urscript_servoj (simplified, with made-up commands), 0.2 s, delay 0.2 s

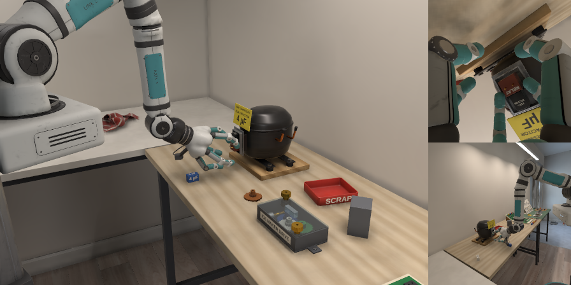R joints -11 58 119 33 -55 -2, 637 3 67, 80 -29 -53, 50 -18 85, 74, tips 0 -45 146, 42 -14 147, 26 37 147, -26 36 147, -43 -14 147. Torso joints 831. Base. Camera -208 -804 550, 65 67 -36, 71 -71 -3
servoj([-0.1980, 1.0109, 2.0718, 0.5697, -0.9655, -0.0366])
rq_move(136)
set_thumb([0.000, -0.045, 0.146])
set_index([0.042, -0.014, 0.147])
set_middle([0.026, 0.037, 0.147])
set_ring([-0.026, 0.036, 0.147])
set_little([-0.043, -0.014, 0.147])
set_torso([0.831])
set_base([0.000, 0.000, 0.0000])

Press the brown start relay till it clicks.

servoj([-0.1931, 1.0115, 2.0660, 0.5674, -0.9608, -0.0395])
rq_move(149)
set_thumb([0.000, -0.040, 0.146])
set_index([0.037, -0.012, 0.146])
set_middle([0.023, 0.032, 0.147])
set_ring([-0.023, 0.032, 0.147])
set_little([-0.037, -0.012, 0.146])
set_base([0.000, 0.000, -0.0002])
